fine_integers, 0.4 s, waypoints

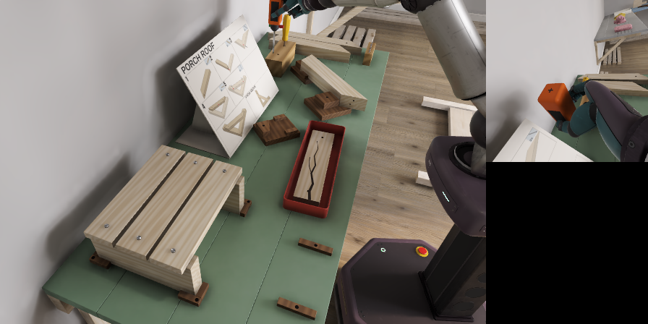R 554 -569 274, 79 -19 -58, -24 -97 -1, 36, tips 15 19 125, 24 70 125, 5 70 125, -10 43 56, -22 42 51. Base. Camera 608 679 721, 3 -74 -67, -100 -5 0
55352,-56887,27417,26868,-3399,13821,3594,1504,1905,12464,2380,6967,12511,548,7031,12511,-1036,4299,5558,-2240,4214,5102,0,0,0

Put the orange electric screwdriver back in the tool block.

52908,-66789,24171,25562,-6031,13202,2128,1940,5287,11472,2153,5368,12077,520,5571,11975,-1067,4238,5607,-2201,4218,5117,1,2,1
